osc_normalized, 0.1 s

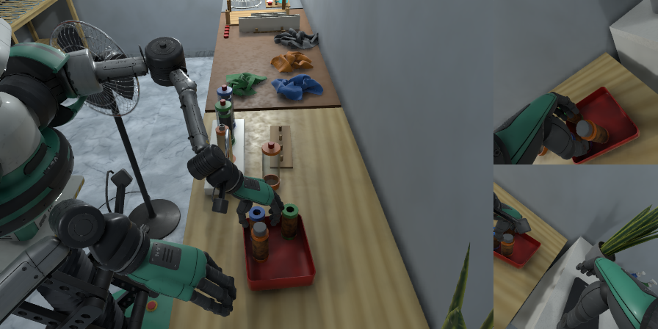R 421 -252 304, 0 0 -100, 100 0 0, 96, tips 15 -12 123, 21 106 124, 4 106 125, -13 107 122, -28 104 102. L 533 5 155, 0 1 -100, -99 -13 0, 52, tips 15 -13 125, 21 -81 126, 4 -80 126, -12 -81 122, -28 -82 110. Base. Camera 532 -521 806, -3 75 -66, 100 0 -4

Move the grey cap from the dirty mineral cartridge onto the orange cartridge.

[0.000, 0.000, 0.000, 0.000, 0.000, 0.000, -1.00, 0.000, 0.000, 0.000, 0.000, 0.000, 0.000, 0.000, 0.000, 0.000, 0.000, 0.000, 0.000, 0.000, 0.000, 0.000, 0.002, 0.003, -0.044, 0.000, 0.000, 0.000, 0.11, 0.000, 0.000, 0.000, 0.000, 0.000, 0.000, 0.000, 0.000, 0.000, 0.000, 0.000, 0.000, 0.000, 0.000, 0.000, 0.000, 0.000, 0.000]
